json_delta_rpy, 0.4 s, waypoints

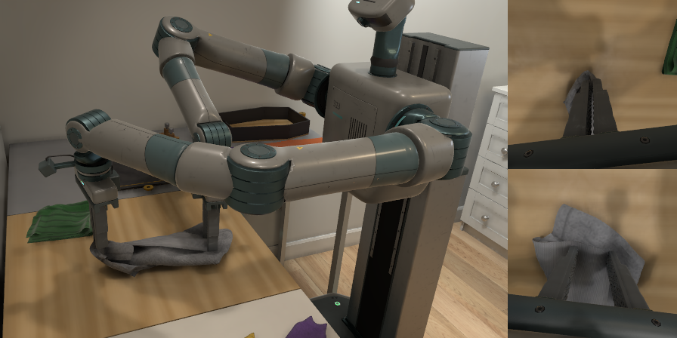R 481 -4 782, 0 0 -100, 12 99 0, 43. L 731 4 837, -1 -9 -100, 18 -98 9, 4. Base. Camera 804 915 1423, -38 -82 -42, -92 40 6

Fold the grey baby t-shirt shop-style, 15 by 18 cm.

{"right": {"position": {"x": -0.2, "y": -0.2, "z": 0.0}, "rotation": {"roll": 0.0, "pitch": -0.4, "yaw": 0.0}, "grip": 0.32}, "left": {"position": {"x": 0.1, "y": 0.1, "z": -0.1}, "rotation": {"roll": 0.1, "pitch": 0.0, "yaw": -0.1}, "grip": 0.00}}
